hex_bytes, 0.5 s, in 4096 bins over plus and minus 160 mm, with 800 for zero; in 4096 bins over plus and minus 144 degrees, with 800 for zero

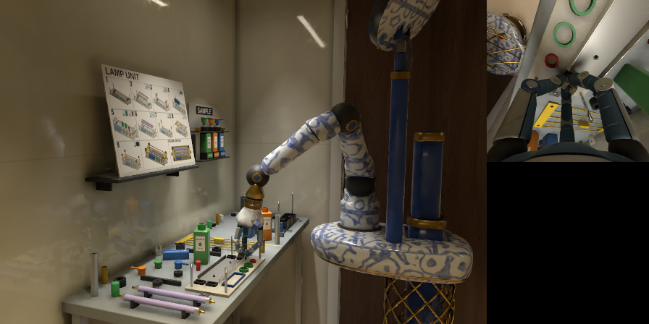R 5 395 1218, -16 99 3, -93 -16 34, 6, tips 0 -11 146, 11 3 144, -10 3 144. Base. Camera 430, 0 8 100, 100 0 0

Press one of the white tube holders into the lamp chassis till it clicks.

80380B788800800800EA18008008008008008008027EF7EB800800800
